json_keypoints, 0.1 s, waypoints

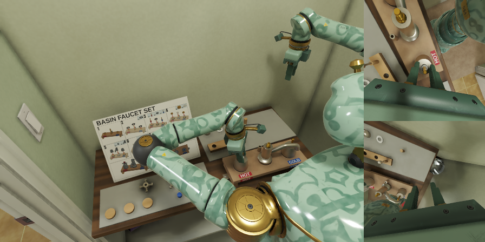R 565 -173 1140, 0 -1 -100, 59 -81 1, 32. L 360 112 968, -14 -20 -97, -82 57 0, 26. Base. Camera -97 381 1675, 71 -9 -70, -23 -97 -10
{"right": {"points": [565.1, -172.0, 1259.6, 550.2, -152.3, 1139.4, 580.6, -193.9, 1139.9]}, "left": {"points": [375.9, 135.7, 1084.5, 340.8, 124.8, 968.0, 378.2, 98.8, 968.1]}, "base": [0.0, 0.0, 0.000]}

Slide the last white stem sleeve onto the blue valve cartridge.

{"right": {"points": [565.3, -171.8, 1259.6, 550.0, -152.4, 1139.4, 580.6, -193.8, 1139.8]}, "left": {"points": [374.7, 138.2, 1106.2, 339.6, 127.1, 989.7, 377.3, 101.4, 989.7]}, "base": [0.3, 0.1, 0.000]}
